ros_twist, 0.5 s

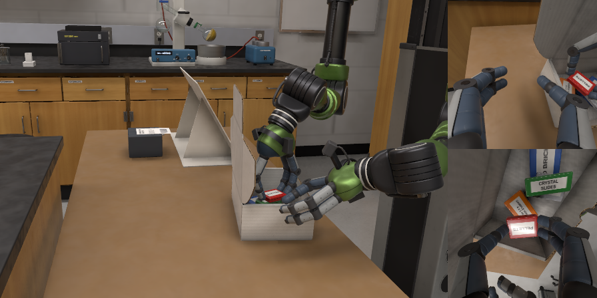R 425 63 91, 0 -1 -100, -98 -19 0, 45, tips 0 -30 145, 12 31 146, -12 31 146. L 464 197 120, 76 -41 -50, -48 -88 0, 49, tips 0 33 145, 12 -33 146, -12 -33 146. Base. Camera 887 856 464, -38 -88 -29, -92 39 3

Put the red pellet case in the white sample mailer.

right_twist: {linear: {x: 0.000, y: 0.000, z: -0.084}, angular: {x: 0.00, y: 0.00, z: 0.00}}
right_gripper: {position: 0.030}
right_thumb: {thumb_x: 0.000, thumb_y: 0.000, thumb_z: 0.000}
right_index: {index_x: 0.000, index_y: 0.000, index_z: 0.000}
right_middle: {middle_x: 0.000, middle_y: 0.000, middle_z: 0.000}
left_twist: {linear: {x: -0.001, y: 0.000, z: 0.000}, angular: {x: 0.00, y: 0.00, z: 0.00}}
left_gripper: {position: 0.049}
left_thumb: {thumb_x: 0.000, thumb_y: 0.000, thumb_z: 0.000}
left_index: {index_x: 0.000, index_y: 0.000, index_z: 0.000}
left_middle: {middle_x: 0.000, middle_y: 0.000, middle_z: 0.000}
cmd_vel: {linear: {x: 0.000, y: 0.000}, angular: {z: 0.000}}
